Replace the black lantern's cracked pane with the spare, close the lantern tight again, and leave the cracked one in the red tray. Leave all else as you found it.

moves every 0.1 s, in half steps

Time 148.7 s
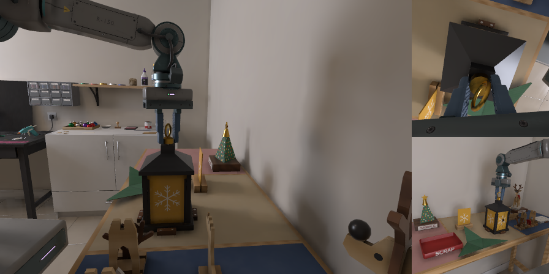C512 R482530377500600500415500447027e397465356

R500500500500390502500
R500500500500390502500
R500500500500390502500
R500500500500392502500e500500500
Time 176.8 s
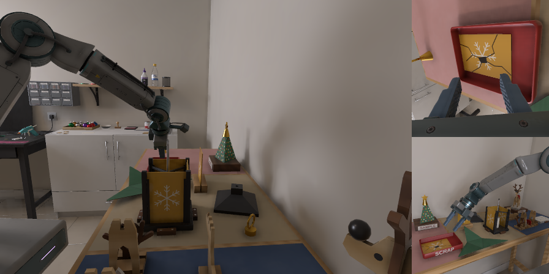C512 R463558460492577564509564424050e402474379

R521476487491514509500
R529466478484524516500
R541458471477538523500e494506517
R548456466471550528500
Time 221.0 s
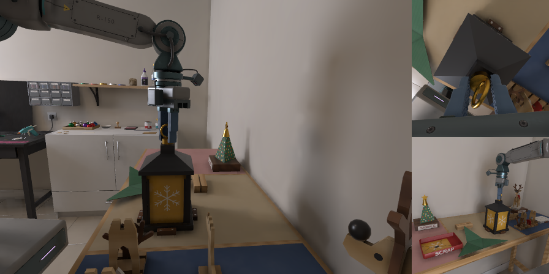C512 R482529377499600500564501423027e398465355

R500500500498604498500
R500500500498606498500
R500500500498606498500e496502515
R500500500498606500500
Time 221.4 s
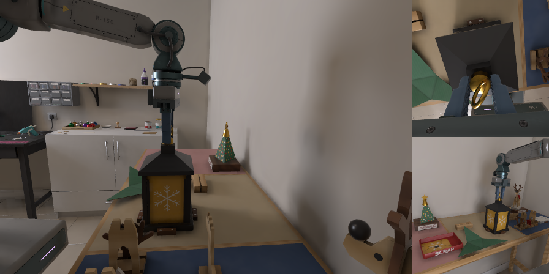C512 R482529377500600501493501400027e397465357

R500500500498606500500
R500500500498606500500
R500498500496604501500
R500498500496604501500
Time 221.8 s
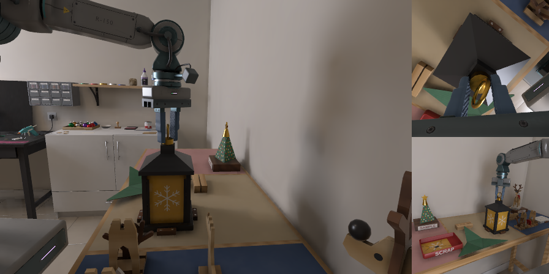C512 R482529377500600501426501433027e396465359

R500498500498606500500
R500498498498606500500e497504521
R500498498498606500500
R500498498498606500500
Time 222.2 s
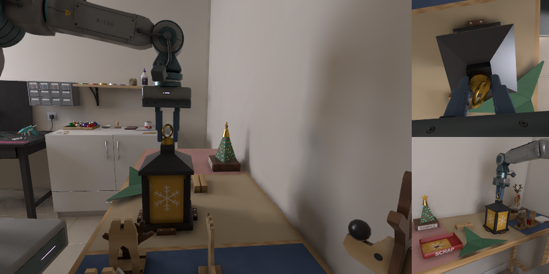C512 R482529377500600500400500503027e396466362

R500498498500606500500
R500498500498600500500
R500498500498578500500
R500498500500552500500e498506518
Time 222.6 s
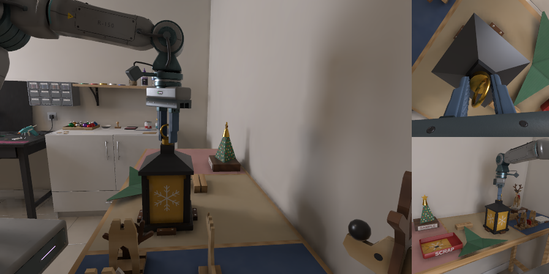C512 R482530377500600500425500566027e395467366

R500498500500526498500
hold
R500498498500502500500
hold
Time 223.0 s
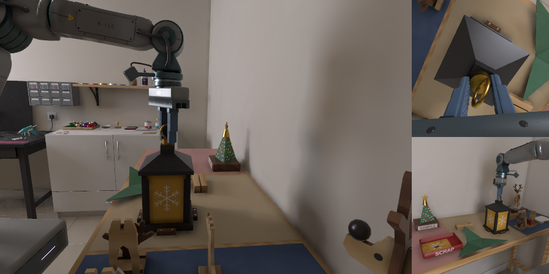C512 R482530377500600500433500574027e395467368

hold
hold
hold
R500498500500482500521
R500498500500462500500
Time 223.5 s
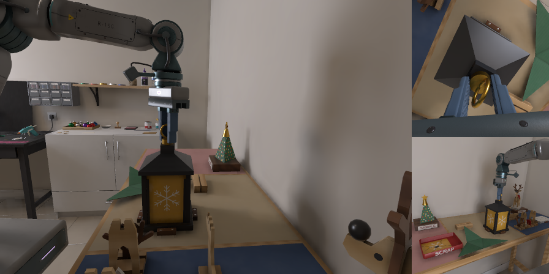C512 R482530377500600500430500572029e395467367

R500498500500430500500
R500500498500404500500
R500500498500390500500
R500500500500388502500
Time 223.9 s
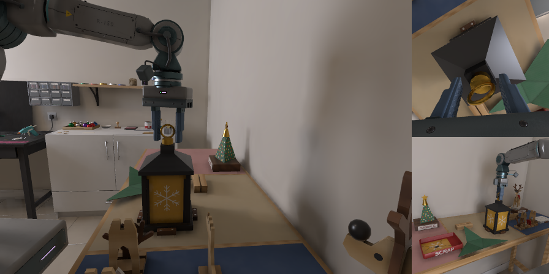C512 R482529377500600500401500517048e396466363

R500500500500388502500
R500502500502388502500
R500500500502388502500e501498490
R500500500502388500500
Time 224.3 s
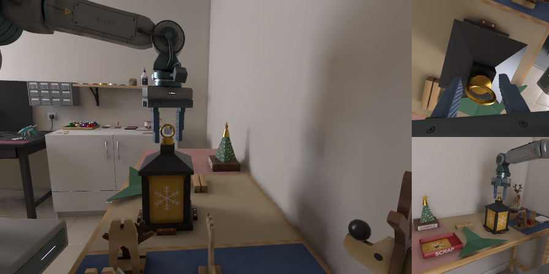C512 R482529377500600500420500440048e397466359

R500500500500386500500
R500500498500386500500
R500500500500388502500
R500500500500388502500
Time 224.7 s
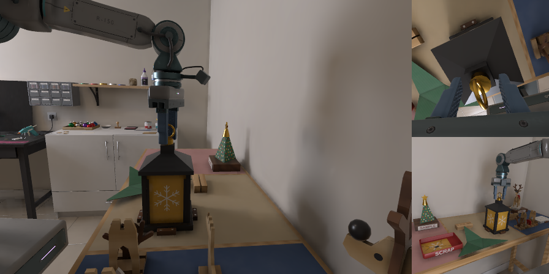C512 R482529377500600500490500401048e397465357

R500500500502388500500
R500500500502388500500e499498496
R500500500500388502500
R500500500500386502500
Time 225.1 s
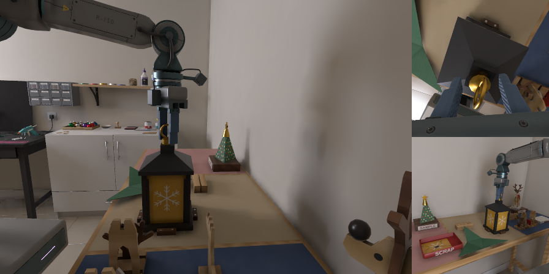C512 R482529377500600500566500425048e398465356

R500500498502386500500
R500500498502388500500
R500500500500388500500
R500500502500388500500
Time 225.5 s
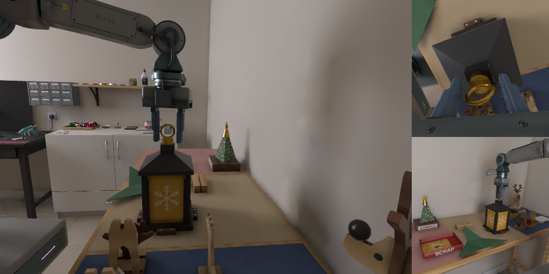C512 R482529377500600500599500487048e398465354

R500500500502388500500
R500500500502388502500
R500500500500386502500
R500500500500386500500e500500500
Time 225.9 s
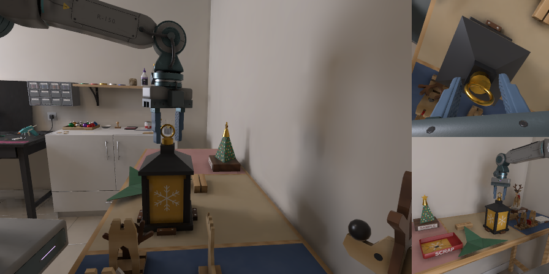C512 R482529377499600500570500571048e399464352

R500500500502388500500
R500500500502392500500
R500498498502416500500
R500498498500446500460
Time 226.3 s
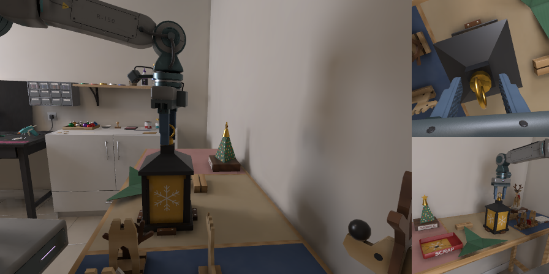C512 R482529377500600500504500600048e399464351

R500500500500476500460
R500502500500498500460
R500500500500518500500
R500500500500538500500
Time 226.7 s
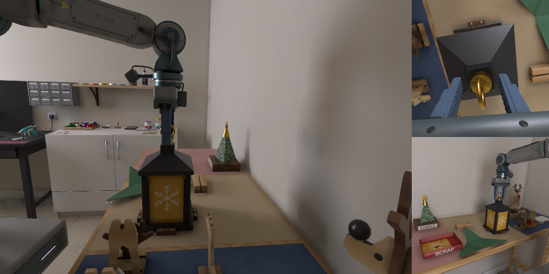C512 R482529377500600500498500600048e399464351

R500500500500570500500
R500500500500596500473
R500500500498610500500
R500500500498614500500
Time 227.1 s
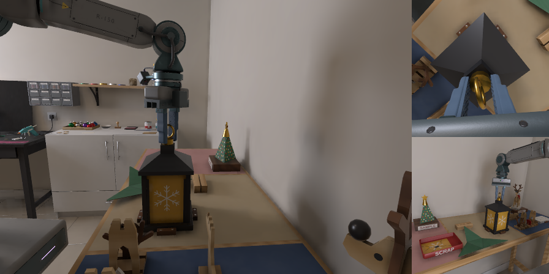C512 R482529377500600500557500582027e399464352

R500500500498614500500e496502513
R500500500498614500500
R500500500498614500500
R500500500498614500500
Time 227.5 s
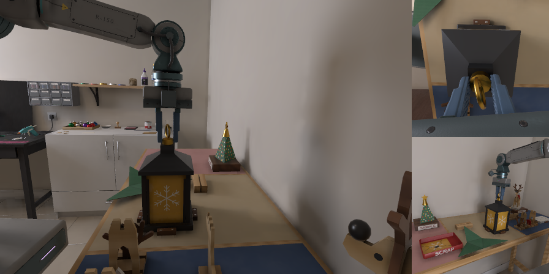C512 R482530377500600501599500513027e398465353

R500500500498612500500
R502500500498612500500
R502500500498614500500
R502500500498614500500
